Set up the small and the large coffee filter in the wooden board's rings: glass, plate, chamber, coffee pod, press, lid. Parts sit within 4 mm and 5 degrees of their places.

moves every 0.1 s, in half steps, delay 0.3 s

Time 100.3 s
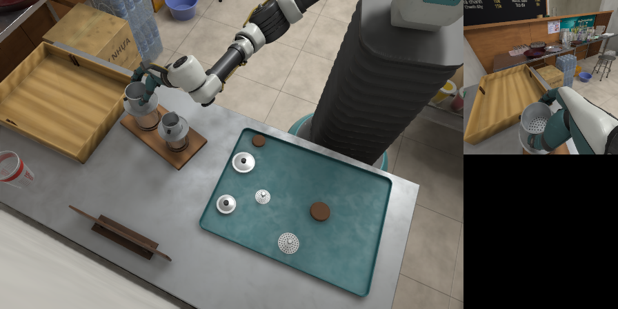C563 R429697397438575476464501593062t514508624i523586626m506585625r490543556l478542551e527669439

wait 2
Rt502514499i500493499m499493499
Rt501510500i500495500m499495500
Rt500504500i500498500m500498500
Rt500499500i500501500m500501500
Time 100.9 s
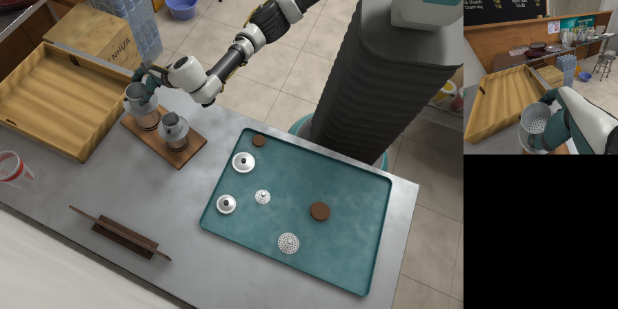C563 R429697397438575476464501593062t515508624i523585626m506585625r490543556l478542551e527669439

Rt500497500i500503500m500503500
Rt500495500i500505500m500505500
Rt500492500i500508500m500508500r500498504l501498502
Rt500494500i500505500r500499503l500499502
Rt500497500r500498507l501498505
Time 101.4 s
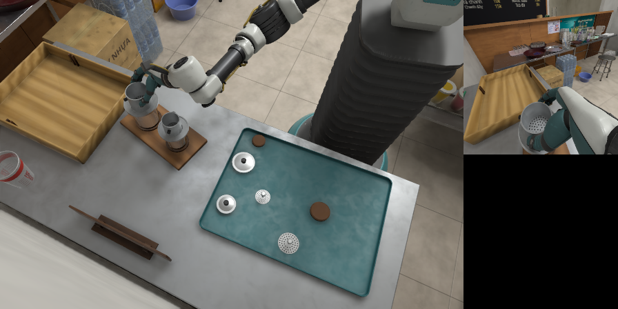C563 R429697397438575476464501593069t515505625i524589626m506588625r490543556l478542551e527669439

Rr500499504l500500504
Rl500499502
Rr500500502l500500502
hold
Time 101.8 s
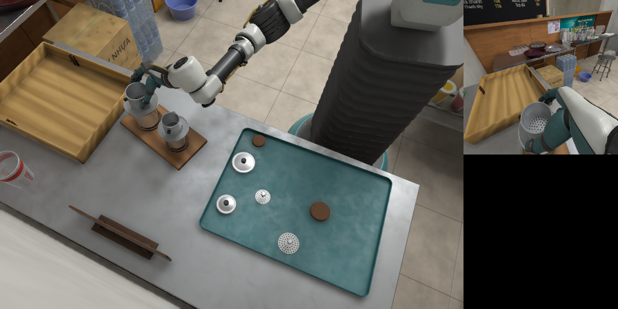C563 R429697397438575476464501593080t515499625i524594626m506594625r490541562l478540556e527669439

Rr500500502
Rr500500502l501500502
hold
Rr500499501
R504494501
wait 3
R517474505502498498500
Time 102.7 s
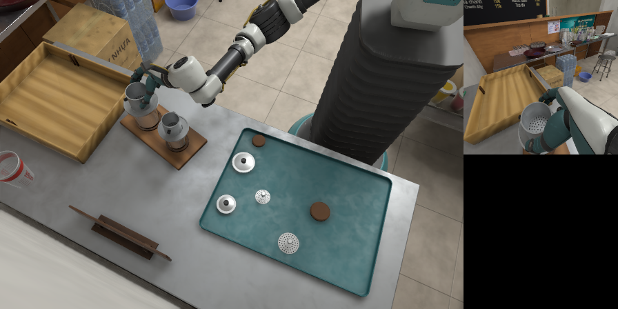C563 R429697397438575476464501593080t515499625i524594626m506594625r490540566l479540559e527669439

R534454505503494495500
R555448501506486489500
R572462494509478482500
R581482486510472478500
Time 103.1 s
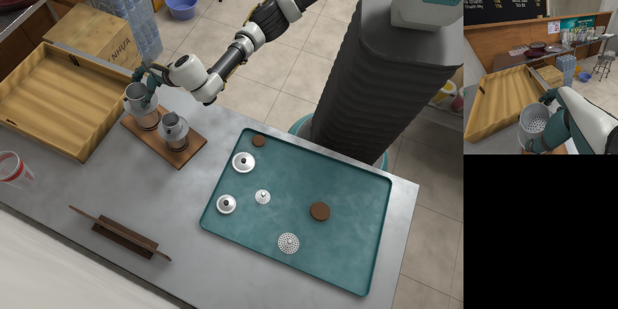C563 R432693397440576475463500593080t515499625i524594626m506594625r490540566l479540559e526668444

R582502481512468479500
R585520479513466481500
R588530480513466483500
R594538479511464485500
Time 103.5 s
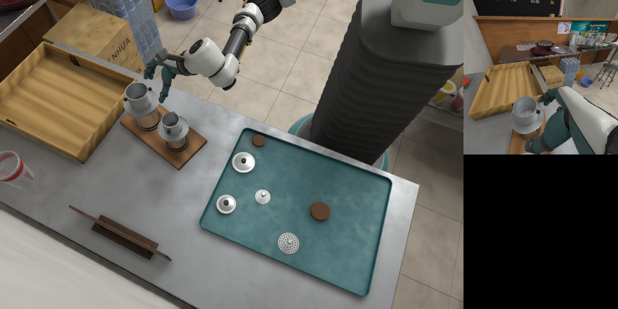C563 R447690395455584471447500585080t515499625i524594626m506594625r490540566l479540559e521662457

R596542481508464490500
R600546482507462493500
R599546484503464495500
R601550484502464498500
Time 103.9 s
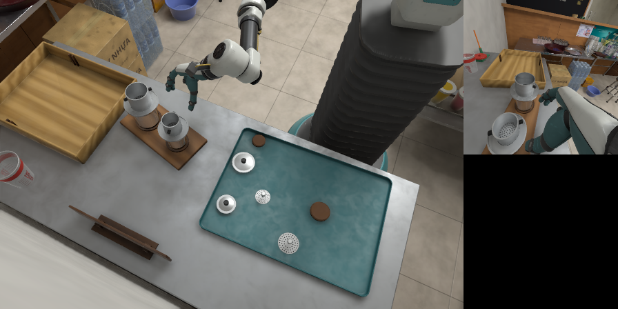C563 R469699390471590469426499567080t515499625i524594626m506594625r490540566l479540559e521659466

R599550486500466500500
R602550488496468501500
R600548492494470501500
R603548494491470504500
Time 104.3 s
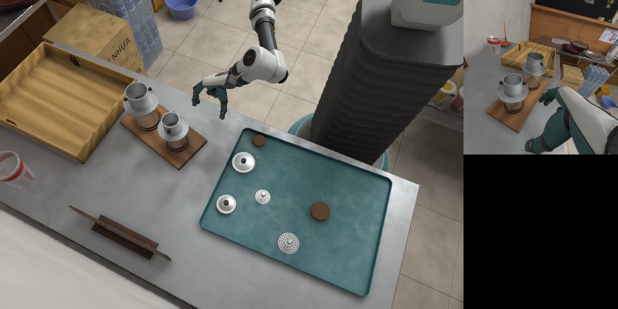C563 R486708388480591464413500549080t515499625i524594626m506594625r490540566l479540559e529669472

R599546496489470504500
R594544499487472505500
R582538500486476503500
R566530501488482502500
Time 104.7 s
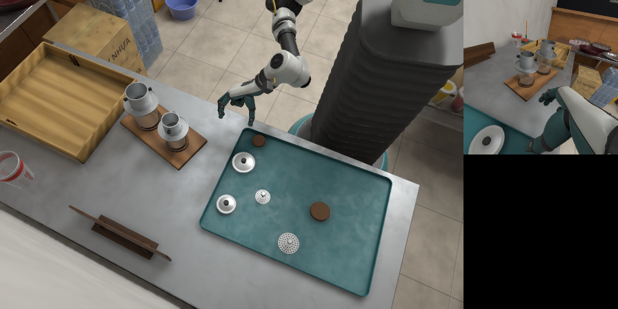C563 R507718386486589456404500529080t515499625i524594626m506594625r490540566l479540559e548685479

R549520500490488502500
R529510500494494499500
hold
hold
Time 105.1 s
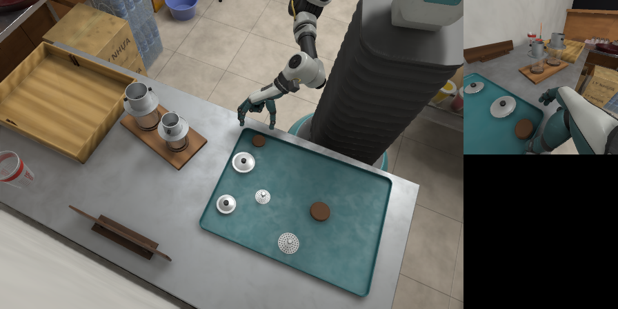C563 R521724386491584447401499516080t515499625i524594626m506594625r490540566l479540559e565692486

hold
R502498498
Ri500501500
Rt500499500i499502500m500494499
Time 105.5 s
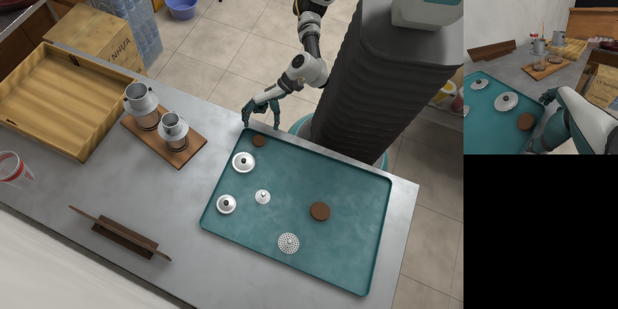C563 R522725386492584446401500515080t515499625i524594626m506594625r490540566l479540559e566692487

Rt500496500i496506500m499474491
Rt500492499i493509499m499459474
Rt500491498i493508498m500462459
Ri497505499m500477463
Ri497502499m501491478
Ri499501500m501497491
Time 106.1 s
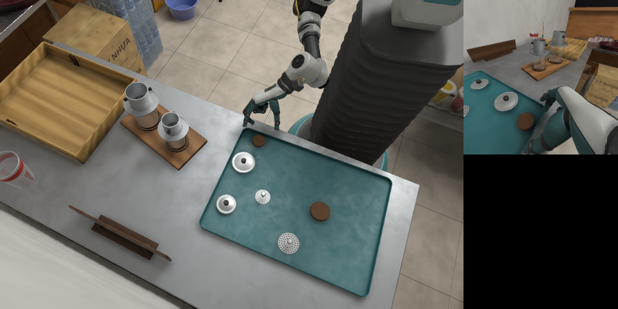C563 R522725386492584446401500516073t515493624i519602625m506558606r490540566l479540559e566692487

Rm500499496
R501498496t501510502i500494501m500500498
R500504488t501518502i500485502
R498510480500498502500t500517501i500484501
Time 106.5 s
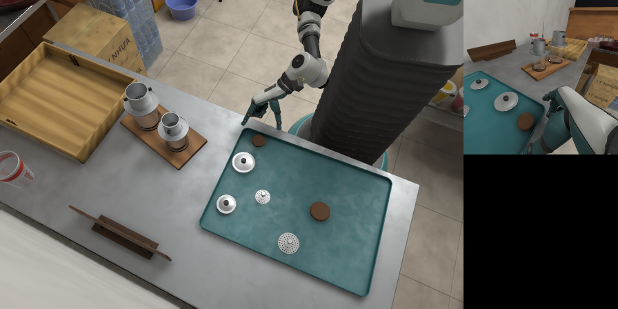C563 R522725386492584446401500516071t515488623i515605624m506544576r490540566l479540559e566692487

R499514476t500512500i500488500
R499516476t500505500i500497500
R500518478t501522498i501480499m500500498r500500498l500500499
R498522480t500508500i500493500m500500499r500501500l500499500
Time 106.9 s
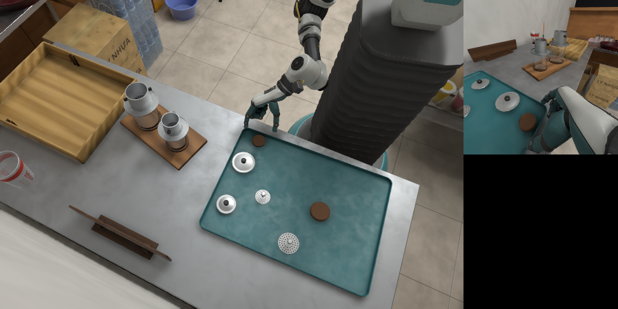C563 R522727384492584446401500515046t515506624i515589626m506544575r490540566l479540559e568694484

R499520484t501521497i501478497m500500498r500501498l500500498
R499516486t499490501i499508500m500500501r500500501l500500501
R500514490
R501514494t499484501i499515501
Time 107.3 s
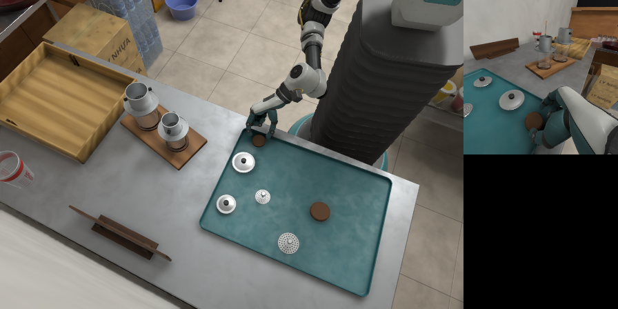C563 R521731380492584446401500515024t516520624i516576625m506544573r490540565l479539559e571697479

R501508496i500505500
Rt500498500i500501500
Rt499499500i500499500
hold
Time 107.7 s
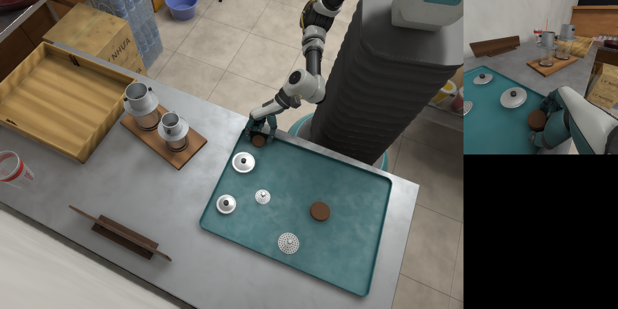C563 R521734378492584446401500515037t515511625i515583626m506544574r490540566l478539560e573697477

hold
Rt499511500i500489500
Ri500488500
Rt499511500i500490500
Rt499502499i500496499
Rt499506498i501492498m500500497r500500497l500500497
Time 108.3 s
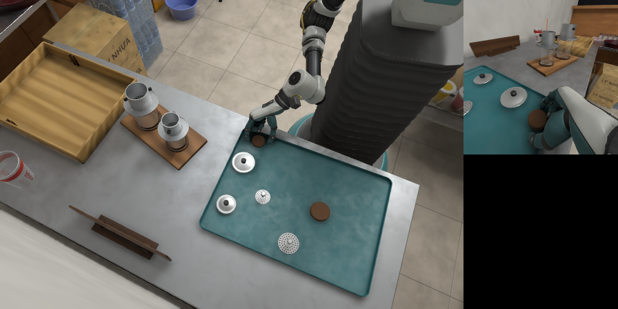C563 R521734378492584446401500515027t516517625i515575626m506544574r490540566l478539560e573697477

Rt499507498l501500497
R500486498t499509499i501492499m500500497r500500497
R496466499500502500500m500500497r500500497l501501498
R482440500500506500500t500509499m500500497l501500498
R464418501500512500500t501508499m500500497r500500497l500500498
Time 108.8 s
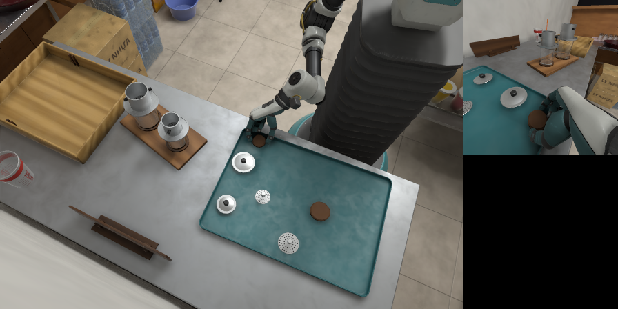C563 R521734378492584446401500515025t516518624i515573625m506544571r490540563l479539557e572697477

R447410502500518500500m500500497r500500497l500500498
R435410503500524500500
R425416505500528502500m500500497r500501498l500501498
R419422504500530502500
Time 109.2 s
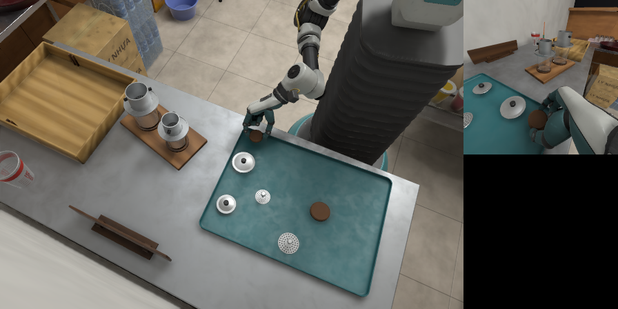C563 R515722378489584446402500520025t515519624i515574625m506544568r490540560l479540555e560693477

R413430505502532500500
R409436506502534500500t501508499m500501498r499501499l500501498
R405442505500536500500
R403450505500536502500
